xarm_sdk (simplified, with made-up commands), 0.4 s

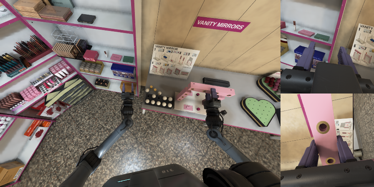R 385 -546 298, 93 -36 -1, -1 0 -100, 43. L 566 25 245, 99 -14 0, -14 -99 0, 56. Base. Head -10 68. Camera 216 -10 908, 37 -7 -93, -17 -98 0
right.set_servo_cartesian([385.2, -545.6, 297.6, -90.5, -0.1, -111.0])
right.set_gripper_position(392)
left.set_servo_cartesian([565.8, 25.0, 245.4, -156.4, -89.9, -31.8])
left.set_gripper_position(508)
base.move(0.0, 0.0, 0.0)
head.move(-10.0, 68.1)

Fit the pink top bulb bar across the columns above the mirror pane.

right.set_servo_cartesian([386.3, -545.9, 291.0, -90.3, -0.1, -111.0])
right.set_gripper_position(304)
left.set_servo_cartesian([565.9, 24.9, 245.6, -156.1, -89.9, -32.1])
head.move(-9.9, 68.0)
